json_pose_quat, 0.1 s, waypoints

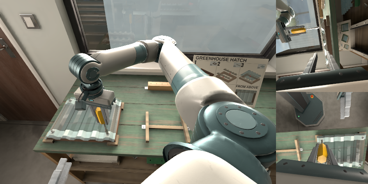R 434 -172 175, 0 0 -100, 86 51 0, 28. L 440 29 68, 67 -74 1, 0 0 -100, 40. Base. Head -45 44. Camera 112 -59 640, 51 -51 -70, -71 -71 0
{"right": {"position": [0.434, -0.172, 0.175], "rotation": [0.001, -0.497, -0.868, 0.000], "gripper": 0.028}, "left": {"position": [0.440, 0.029, 0.068], "rotation": [0.256, -0.255, 0.657, -0.661], "gripper": 0.040}, "base": [0.000, 0.000, 0.000], "head": [-0.786, 0.768]}

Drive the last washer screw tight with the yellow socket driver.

{"right": {"position": [0.434, -0.171, 0.178], "rotation": [-0.001, -0.176, -0.984, -0.003], "gripper": 0.000}, "base": [0.001, 0.001, 0.000], "head": [-0.787, 0.761]}
